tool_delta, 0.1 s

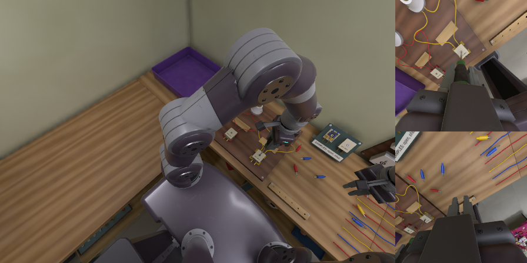R 523 578 93, 0 100 0, 31 0 -95, 14. L 287 577 267, 1 100 0, -15 0 -99, 31. Base. Camera 749, 0 88 48, 100 0 0

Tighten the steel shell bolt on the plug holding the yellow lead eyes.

R500500500 L499500502499499560490 B500500500
